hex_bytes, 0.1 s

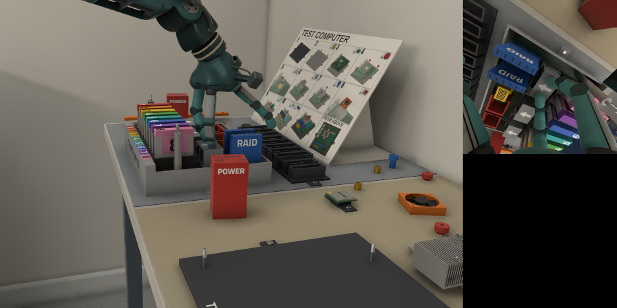R -23 247 847, 0 100 0, -94 0 -33, 89, tips 0 -116 131, 19 11 153, -18 10 153. Base. Camera 331, 1 32 95, 100 -3 0

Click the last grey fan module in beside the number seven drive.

80880978080080080065C800800800800800800800800800800800800
